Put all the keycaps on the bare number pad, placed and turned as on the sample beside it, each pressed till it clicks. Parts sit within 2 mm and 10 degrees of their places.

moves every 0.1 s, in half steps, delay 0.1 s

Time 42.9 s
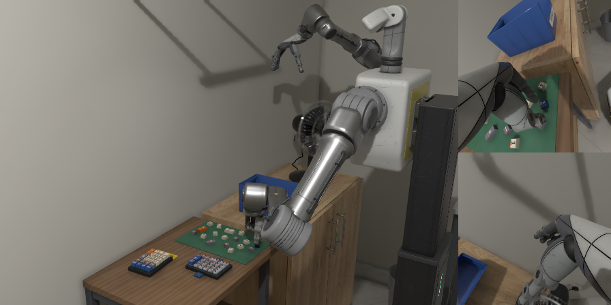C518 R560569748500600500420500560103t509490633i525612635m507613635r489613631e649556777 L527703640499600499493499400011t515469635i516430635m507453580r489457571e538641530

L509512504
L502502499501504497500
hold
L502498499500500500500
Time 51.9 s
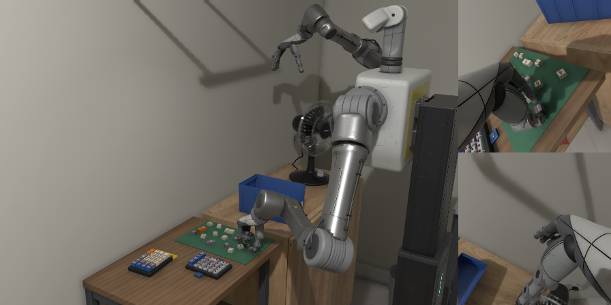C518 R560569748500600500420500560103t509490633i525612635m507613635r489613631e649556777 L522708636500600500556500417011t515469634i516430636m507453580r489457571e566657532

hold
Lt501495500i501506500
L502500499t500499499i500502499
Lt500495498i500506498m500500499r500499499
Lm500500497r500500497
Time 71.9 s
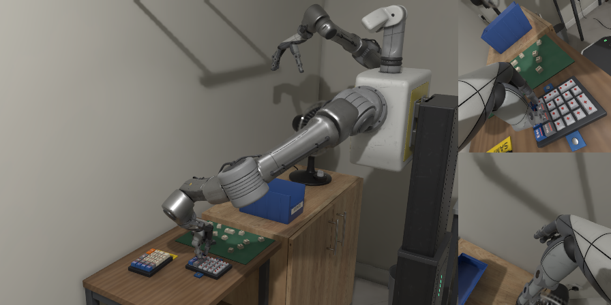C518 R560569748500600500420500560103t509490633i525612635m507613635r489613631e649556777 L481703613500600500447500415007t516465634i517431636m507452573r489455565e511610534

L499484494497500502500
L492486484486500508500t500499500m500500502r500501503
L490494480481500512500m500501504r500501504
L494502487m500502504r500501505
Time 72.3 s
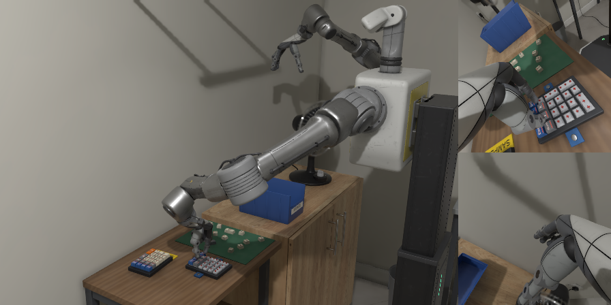C518 R560569748500600500420500560103t509490633i525612635m507613635r489613631e650556777 L479701611498600496447495415014t515471634i517430636m507452573r489456566e510608533

L499508494t500499500m499501504
L501512497r500500502
L502512499
Li499500500m500499502
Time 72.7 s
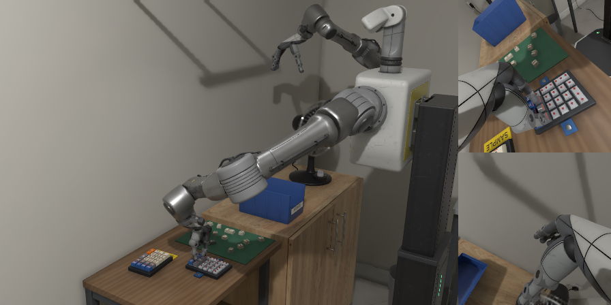C518 R560569748500600500420500560103t509490633i525612635m507613635r489613631e650556777 L478703609495599491447490416011t515469634i517430635m507454578r489457570e510607533

Li499499500
L501508497498500501500
hold
Li499497501
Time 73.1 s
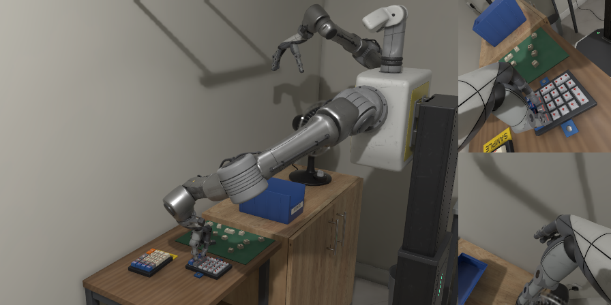C518 R561569748500600500420500560103t509490633i525612635m507613635r489613631e649556777 L479703610495599491447490416011t515469634i517432635m507453580r489457571e510608534

L500502496
L500492496
L500482504501494502500i499497501
L499476522501482502500i499500500
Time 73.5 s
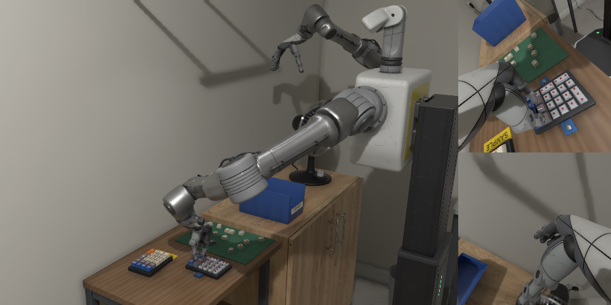C518 R560569748500600500420500560103t509490633i525612635m507613635r489613631e649556777 L478702609495599491448489415012t515469634i516429636m507453580r489457571e510607533

L497478542502464499500i500501500e494494506
L495488569502442499500
L493496587504426500500
L493498596507420500500
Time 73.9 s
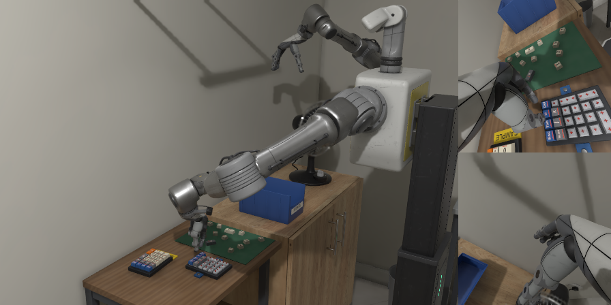C518 R560568748500600500420500560103t509490633i525612635m507613635r489613631e650556777 L477699621499600490478490403012t515469634i516429636m507453580r489457571e509606534

L493498596508418502500e527588528
L493498596508418505500e541616540
L493498596506418506500e549628561
L493498596506418506500
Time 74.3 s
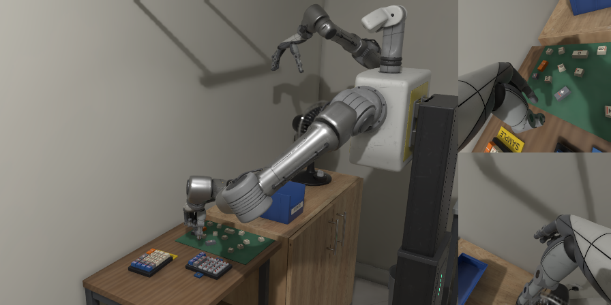C518 R560569748500600500420500560103t509490633i525612635m507613635r489613631e650556777 L475699642503600495538494408012t515469634i516429636m507453580r489456571e514623540

L492504594504420507500
L494518589503424508500
L495528576502434508500
L498532553501454506500
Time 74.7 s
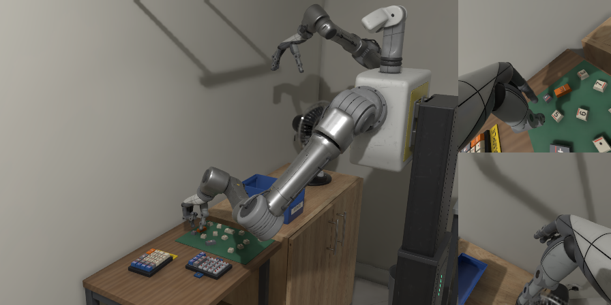C518 R560569748500600500420500560103t509490633i525612635m507613635r489613631e649556777 L473701662503600500582498443012t515469634i516430636m507453580r489456571e524647561

L500526531499474506500
L502514511500488504500
L503504501499496503500
hold
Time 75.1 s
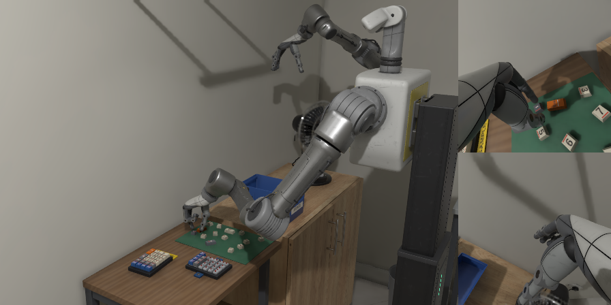C518 R560569749500600500420500560103t509490633i525612635m507613635r489613631e649556777 L472706668500600500591500459012t515469634i516430636m507453580r489456571e530654575

hold
L491506496
L483514496
L485514495
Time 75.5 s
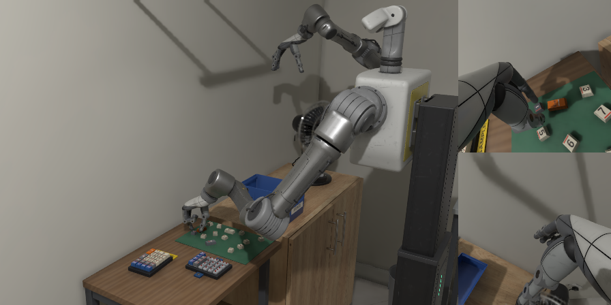C518 R560569749500600500420500560103t509490633i525612635m507613635r489613631e650556777 L471707667500600500591500459012t515469634i516430636m507453580r489456571e530654575

L492512495t500499500i500503499
L498506497t501496500i501507499
L502504499i501506500
L502500499t500496500
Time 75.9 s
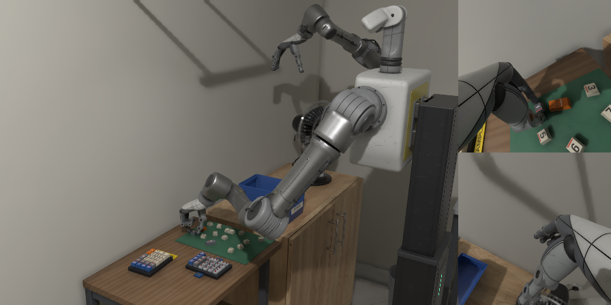C518 R560569748500600500420500560103t509490633i525612635m507613635r489613631e650556777 L469709667500600500591500459007t516467634i517434635m507453580r489456571e530654576

Lt500496500i500504500
Lt500498499i500503499
Lt500497499i500505498m500500497r500500498
L502496499r500500497
L502484499t501494499i501505499m500500496r500500497
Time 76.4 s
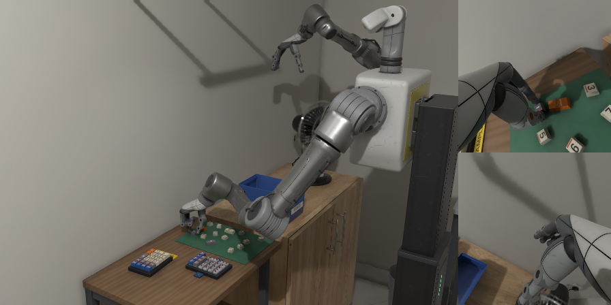C518 R560569748500600500420500560103t509490633i525612635m507613635r489613631e650556777 L469709667500600500591500459005t516466634i517436635m507453580r489456571e530654576

L503472493500502500500m500500497r500500497
L508472474500504500500m500500497r500499497
L515478448500504500500t500495499m500500497e497490445
L525482414502506499500
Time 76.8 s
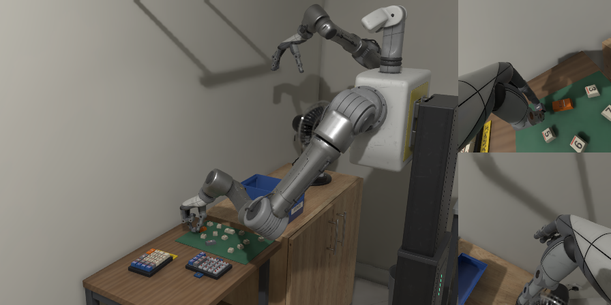C518 R560569749500600500420500560103t509490633i525612635m507613635r489613631e650556777 L470705665500600500590500457004t516465634i517437636m507453575r489456566e530653573

L532484384502510499500
L537482369500512500500
L540482370500512500500
L537490376499510498500e531452380
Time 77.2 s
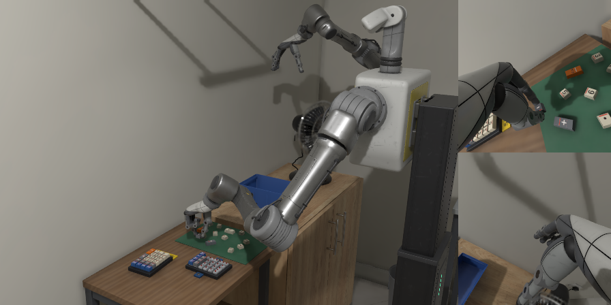C518 R560569748500600500420500560103t509490633i525612635m507613635r489613631e650556777 L476701643499600500587501451004t516465634i517437636m507453573r489455565e534650548

L531500387499508498500e531448394
L523508415499506498500
L516512450499504498500
L507506477
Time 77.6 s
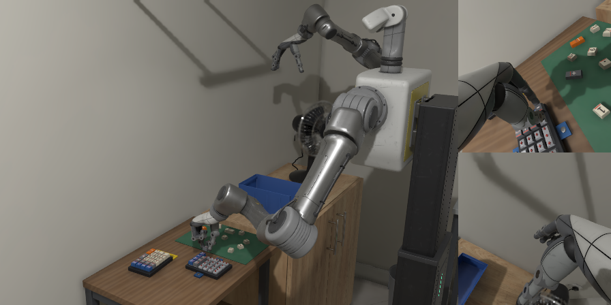C518 R560568748500600500420500560103t509490633i525612635m507613635r489613631e650556777 L483701620499600500584501446004t516465634i517437636m507453573r489455565e542640526

hold
L502500499
hold
hold
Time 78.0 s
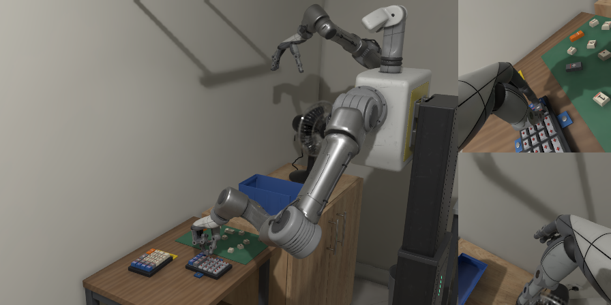C518 R560569748500600500420500560103t509490633i525612635m507613635r489613631e649556777 L484702617500600500584500445004t516465634i517437636m507453573r489455565e543639524

hold
L504498500
hold
hold
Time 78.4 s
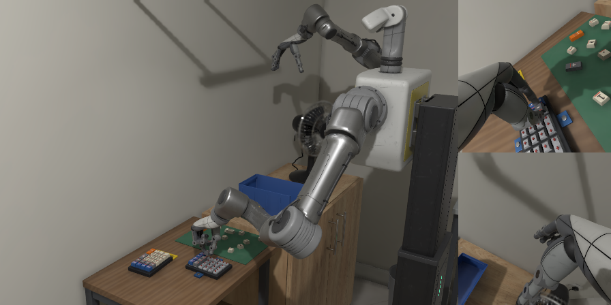C518 R560569748500600500420500560103t509490633i525612635m507613635r489613631e649556777 L484702617500600500584500445004t516465634i517437636m507453573r489455565e543639523

hold
L498500501
L497504502
L498506501500498500500
L499506498
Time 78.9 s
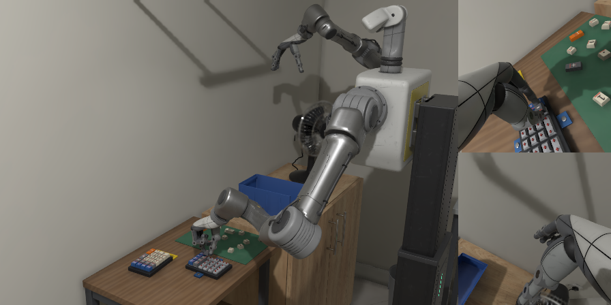C518 R560569748500600500420500560103t509490633i525612635m507613635r489613631e649556777 L484702617500600500584500445004t516465634i517437636m507453573r489455565e543639524

L501504497
Lt500496499i500503499m500500499r500500499
Lt500498500i500501500m500500499r500500499
L502502499500500500500t500501500i500499500m500500501r500500501
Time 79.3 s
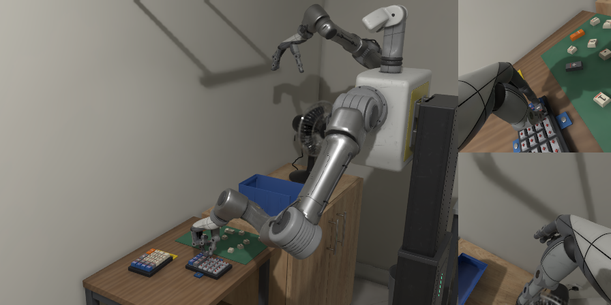C518 R560569748500600500420500560103t509490633i525612635m507613635r489613631e649556777 L483703617500600500584500446004t516465634i517437635m507453573r489455565e543640524

Lm500500501r500500501
Li500498500
L502500496t500500499i500497500
Lt499502499i499495500
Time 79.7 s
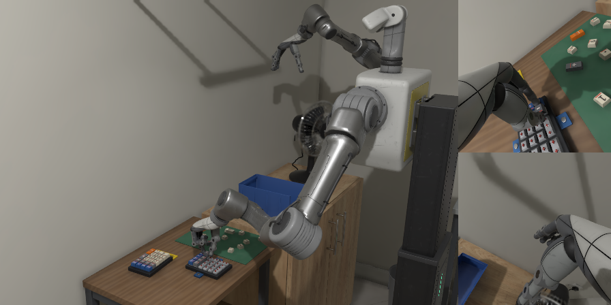C518 R560569748500600500420500560103t509490633i525612635m507613635r489613631e649556777 L483703617500600500584500446006t516467635i518437635m507452574r489455566e543640524

L502500499t499504499i499493500
L502498499
L502490499t500501500i499494501
L503482498499500498500t500499501
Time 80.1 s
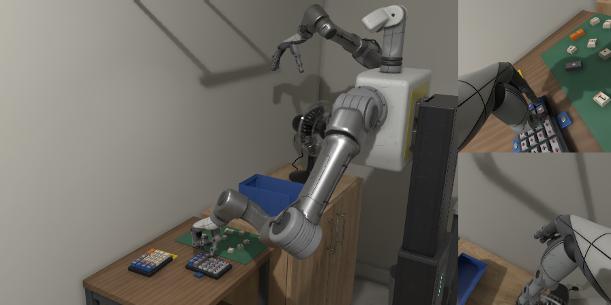C518 R560569748500600500420500560103t509490633i525612635m507613635r489613631e649556777 L483703617500600500584500446012t515470634i517432635m507452574r489455566e543640524

L514484489494500490500i499499500m500500502r500501502
L523494481489500483500i500501500m500501504r500501504
L520502483492500486500t500499500r500501504
L510506494m500501503r500500503
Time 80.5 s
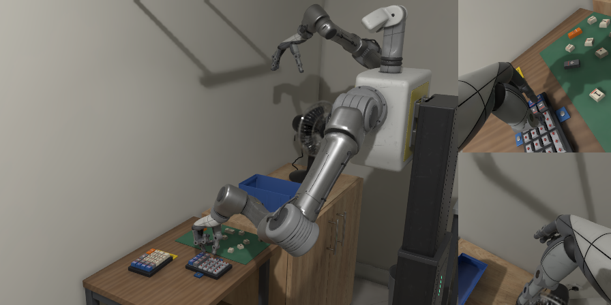C518 R560569748500600500420500560103t509490633i525612635m507613635r489613631e649556777 L486701615507600496584492446012t515470635i516429635m507453576r489456567e541637523

L503510498m500500502r500500502
L502512499m500499502
hold
hold
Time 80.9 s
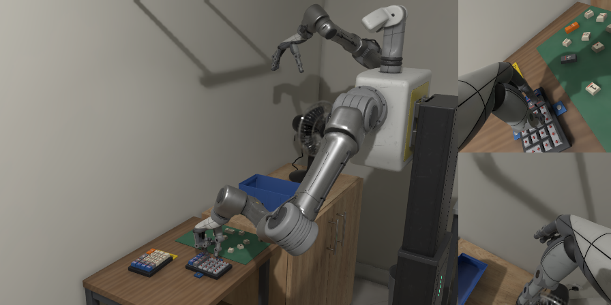C518 R560569748500600500420500560103t509490633i525612635m507613635r489613631e649556777 L487703614509599494584490446011t515469634i517431635m507454579r489457571e541637523

L503506498i499499500
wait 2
L503494498
L506484501499502498500
L504476521500512500500
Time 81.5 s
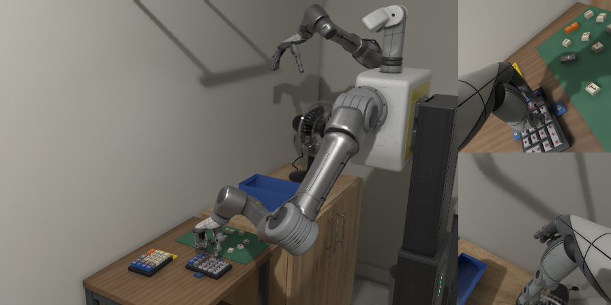C518 R560569748500600500420500560103t509490633i525612635m507613635r489613631e649556777 L487702614509599494584490446011t515469634i516430635m507453580r489457571e541637523

L506478548501526502500
L512486584502544503500
L515494615505560504500
L516496629507568503500
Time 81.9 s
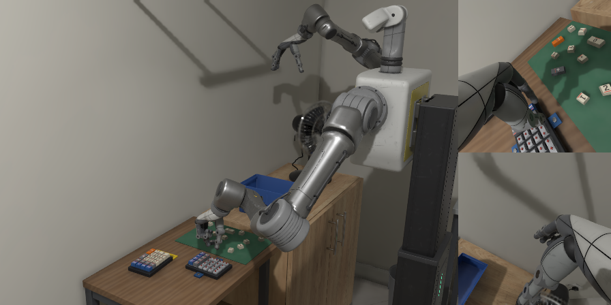C518 R560568748500600500420500560103t509490633i525612635m507613635r489613631e649556777 L489699624506600493572491431011t515469634i516430635m507453580r489457571e534635527

L515496632507570503500
L515496632507570503500
L516498629507568500500
L515506623509564499500
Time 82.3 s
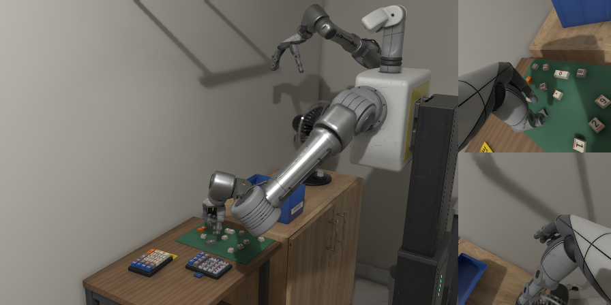C518 R560569748500600500420500560103t509490633i525612635m507613635r489613631e649556777 L491699653501600495529495404011t515469634i516430635m507453580r489457571e518633546

L514518611509560499500
L511526583506544499500
L507528550504526500500
L505518523504512500500
